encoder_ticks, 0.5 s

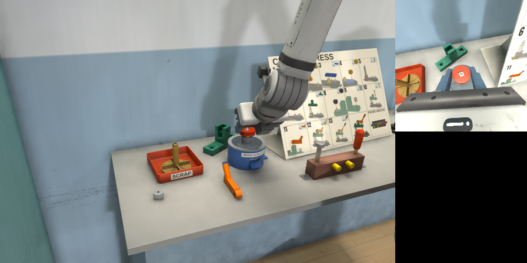R joints -20 31 135 -104 43 -18, 523 14 102, 55 -50 -67, -68 -73 0, 41. Torso joints 336. Camera 229 680 408, 51 -76 -40, -83 -56 0
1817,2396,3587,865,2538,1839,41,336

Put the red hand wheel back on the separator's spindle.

1817,2396,3587,865,2537,1839,59,336
